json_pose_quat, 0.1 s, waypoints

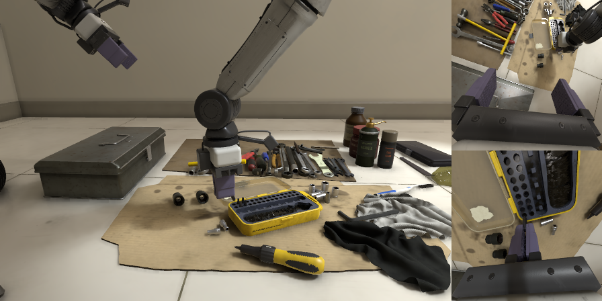R 187 -93 66, 0 -5 -100, -99 -13 1, 4. L 388 113 328, -8 -66 -75, -100 5 6, 94. Base. Camera -337 -18 322, 94 -14 -31, -15 -99 -1
{"right": {"position": [0.187, -0.093, 0.066], "rotation": [0.020, 0.753, -0.657, 0.016], "gripper": 0.004}, "left": {"position": [0.388, 0.113, 0.328], "rotation": [0.276, 0.651, -0.670, 0.225], "gripper": 0.094}, "base": [0.000, 0.000, 0.000]}

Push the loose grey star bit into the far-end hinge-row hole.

{"right": {"position": [0.186, -0.093, 0.064], "gripper": 0.000}, "left": {"position": [0.389, 0.113, 0.328]}}
